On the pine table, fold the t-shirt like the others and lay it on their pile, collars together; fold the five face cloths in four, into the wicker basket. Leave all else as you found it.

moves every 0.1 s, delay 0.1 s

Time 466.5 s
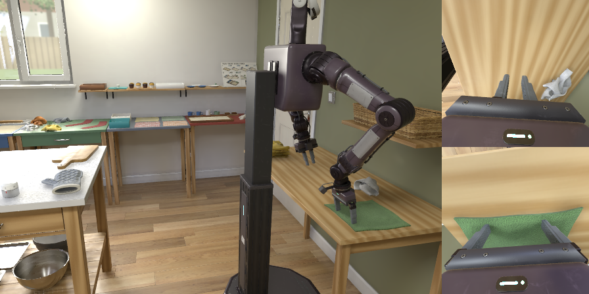C515 R637668570521598504479500598110e643546512 L625642671529595489594474524026e581536744

R466502493500500505500
R469503494500500504500
R476503495499500503500
R482502496499499503500
R490502497
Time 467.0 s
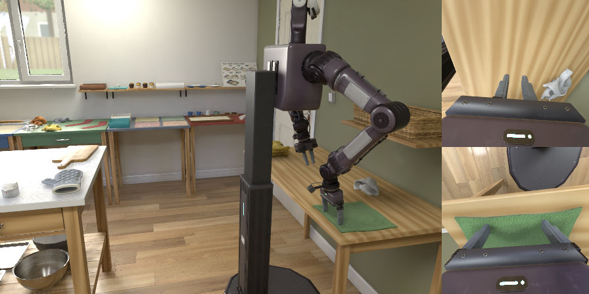C515 R623668568515599503479500598110e638548510 L625642671529595489594474524026e582536744

hold
hold
R498495498500502501500 L501500489499500501500
R499488497501503501500 L504501478498501503500
R501485498501503501500 L505501473498501503500
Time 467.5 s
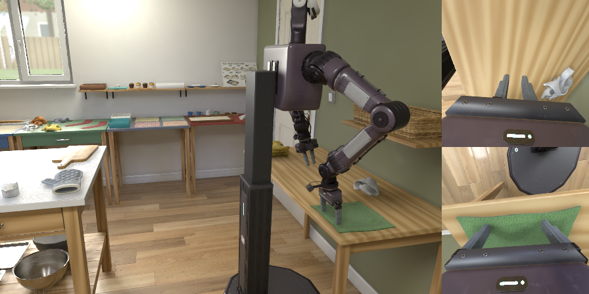C515 R621666568514599503481500598110e638547509 L625642667528595487594476525026e583537743

R502484498500503501500 L505501473498501503500
R502483498500503501500 L504502473498501504500
R501484499500503501500 L504502476498500503500
R500491500 L502500486499500502500
L499500496
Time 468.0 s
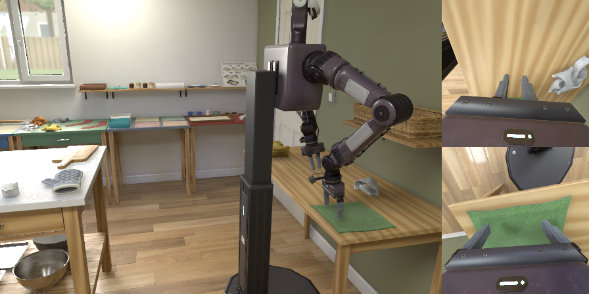C515 R623658567512599503486499599110e636541504 L628643654522596484595482524026e593547737

L499500500
hold
R499499500
hold
hold
L499500501
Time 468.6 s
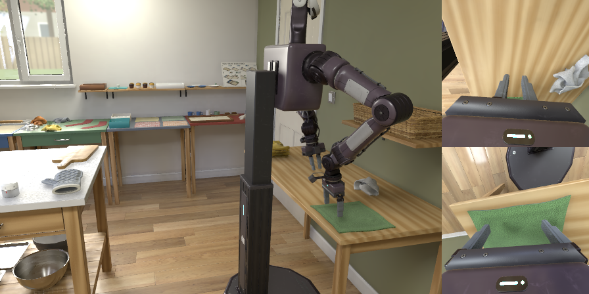C515 R622658567512599503486499599110e636540504 L628643653521596484596483524026e594548736

R499500500
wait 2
R501498498501503500460 L500500495499500500516
R503497496501506501460 L501501489
R506495494502511502460 L503501482499501501500
R509493492503515502460 L505501475498501502500
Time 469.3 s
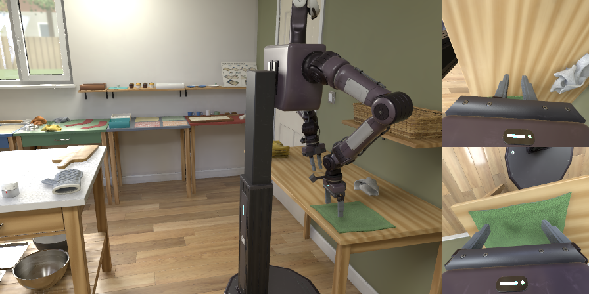C515 R623657566511599503490498600104e635539503 L629643651521596483596483524030e595549735

R511492490503517502460 L506502472498500502500
R512493490502518503466 L505503471498500502500e519516480
R511493491503518503500 L505503471497501502500e519514480
R511493492503518502500 L505503472497501502500
R511495492503518502500 L505502473498501502500
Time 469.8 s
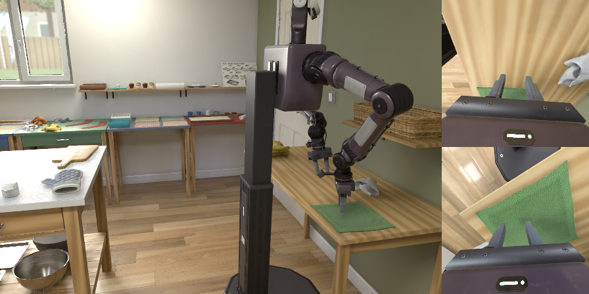C515 R630654561508600505523493597042e631532498 L632645636517596479597488523042e604558725

R511496493503518503500 L504503473498501502500
R511497493503518503500 L504504474497501502500
R511498493502518503500 L504504475498500502500
R511499494501518503500 L505503476498500502500
R511500494501519504500 L505504476
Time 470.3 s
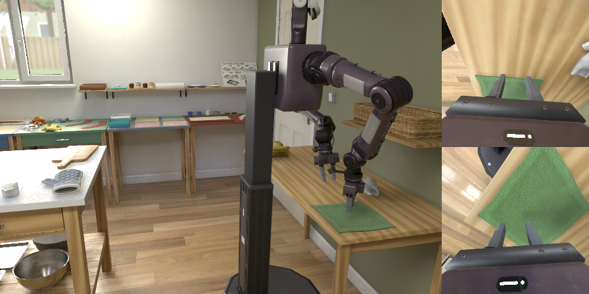C515 R636652556505599509555490583042e629528496 L635647621513596475597493523042e611565714

R511500494502519504500 L504505477499501501500
R510500494501518504500 L504505477499501501500e511505478
R510500495501518504500 L504505477498500501500
R511501496501518504500 L503505478498500501500
R511502496501518504500 L503505479499501501500
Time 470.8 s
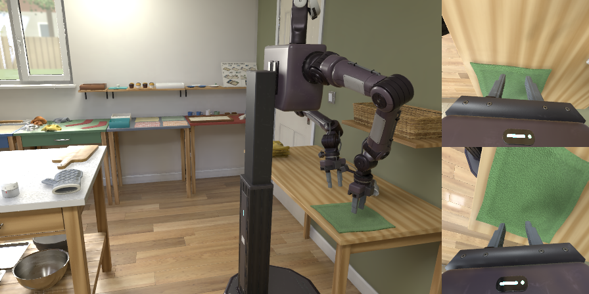C515 R643652553501599510581493558042e629527496 L638650608510596472597496522042e615568702

R510502496501518504500 L504506479499501501500
R510502496502517503500 L503506480499500501500
R509503497501516503500 L502505483499500501500
R506502498501512503500 L502504488
R504501499501508502500 L501503492
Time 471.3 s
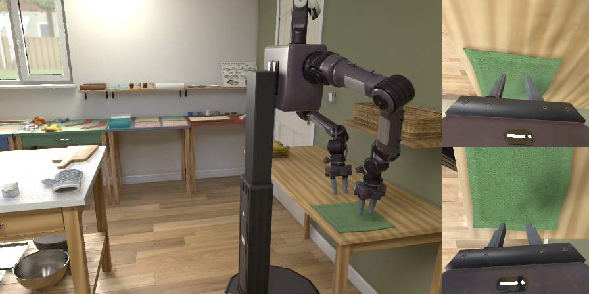C515 R649654550498599513596499528042e630527496 L640653596507595470598499521042e618571691

L500501497499500500500
R499500501
L499499501
hold
hold
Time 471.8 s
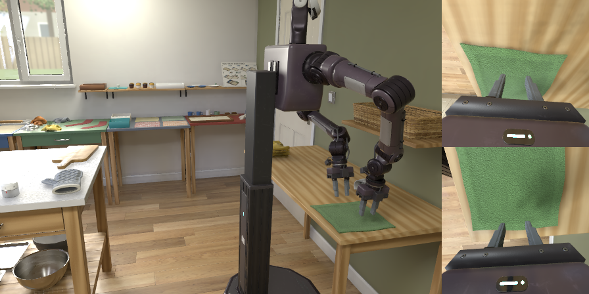C515 R650654550497599514598500521042e630528497 L641654594507595470598500521042e618571689

hold
hold
R500500502
hold
R499499501
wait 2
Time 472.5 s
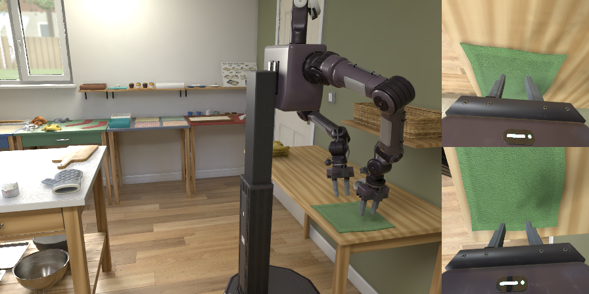C515 R651654550497599514598500521042e630528497 L641654594507595470598500521042e618571689

R498508501e507504504 L498509501
R497518501 L497518501
R497521500 L497521501
R496521500 L498520500
R496521500 L497520500
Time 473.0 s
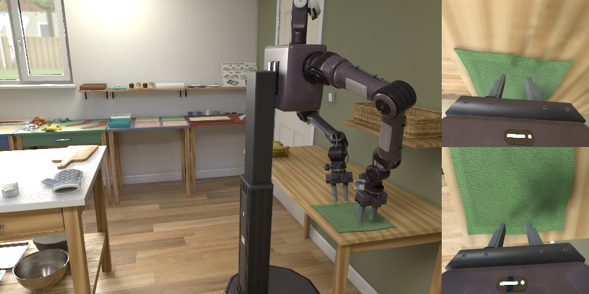C515 R650662550497599514598500521042e633531499 L640662594507595470598500521042e617573687

R496519500 L497518501
R497511500 L498511501500500500500
hold
hold
hold
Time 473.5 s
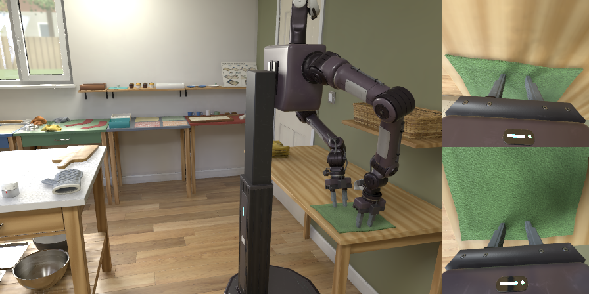C515 R649668550497599514598500521042e635536501 L640668594507595470598500521042e616574685

R499502501500500500490 L499502501500500500490
hold
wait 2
L499502501501500500497
R498502500500500500497 Le503498497
hold
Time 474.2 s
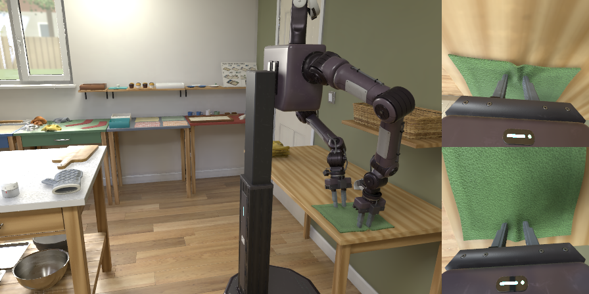C515 R649668550497599514598500521032e635536502 L640668594507595470598500521031e616574685

hold
hold
hold
R498502500500500500490 L499502501500500500490
R498502500500500500490
hold
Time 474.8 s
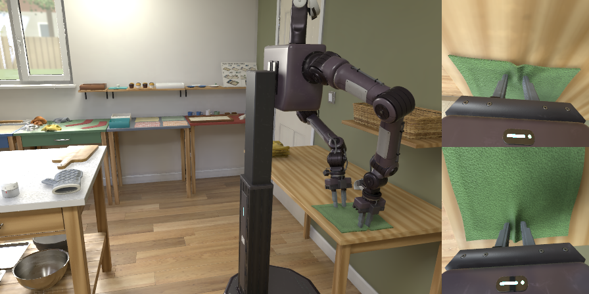C515 R649668550497599514598500521020e635536502 L640668594506595470598500521031e617573684

hold
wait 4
R499502500500500500491 L499502502500500500490
L499502502500500500490
L499502501500500500490
hold
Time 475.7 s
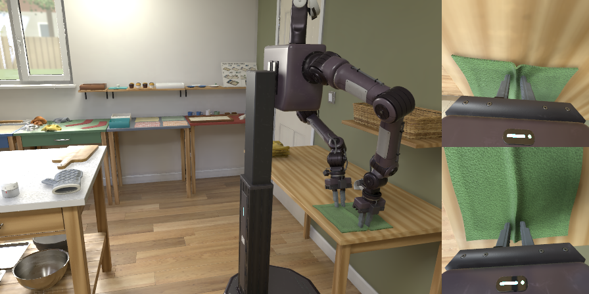C515 R649668550497599514598499521020e635536501 L640668594506595469598500521021e617573685

hold
hold
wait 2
R499502499500501500494 L499502502500500500494
R499502499500501500494 L499502502500500500494
L499502502501500500494
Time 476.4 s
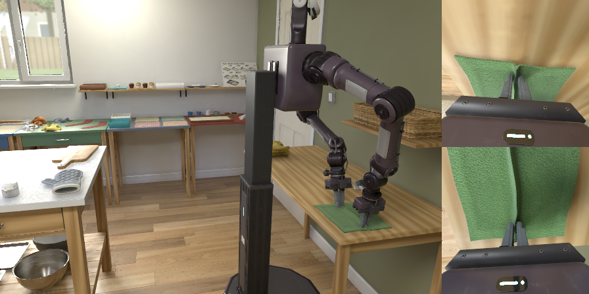C515 R649668550497599514598499521005e635536501 L640668594506595469598500521012e617573685

hold
L499502502500500500495
R499502500499500500490 L498502501500500500500
hold
hold
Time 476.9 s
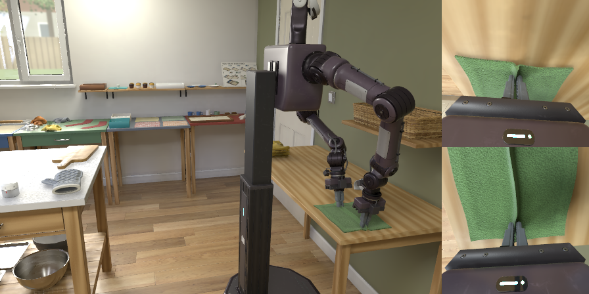C515 R649668550497599514598500521004e635536501 L640668594507595469598500521005e617573685

hold
hold
R499497500 L498496501
R499490500 L498490501500500499500
R499480500500500499500 L499481501500499498490
R500472501501500498500 L499474501501499498500
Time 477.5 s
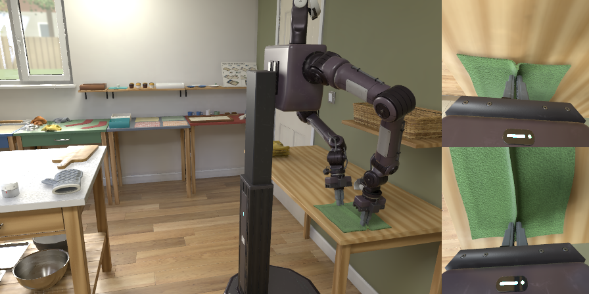C515 R649665550497599514598500521004e634535501 L640665594507595470598499521004e617573686

R500469501501500497500 L499470502501500498500
R500470500500500497500 L500470502501499498500
R501471502500501497500 L501472502501499497500e505495505
R503472504501501497500 L501472504501499497500
R503472510501500497500 L502472510501499497500
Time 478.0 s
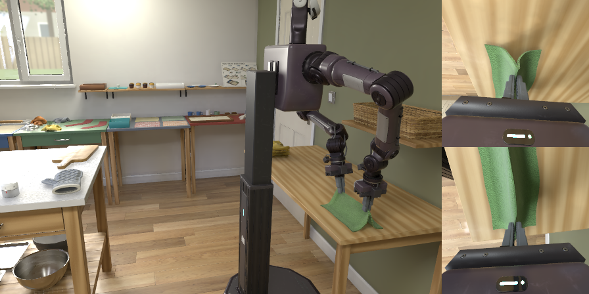C515 R650649550503599515598494520004e628524495 L640649594512595471597494522004e618571690

R504471517501500497500 L505472517501499497500
R506473523500501496500 L506474524500499496500
R506478527500501496500 L506478528501499496500
R506485528501501496500 L505486528501499497500
R505492527501500497500 L505493527501499497500
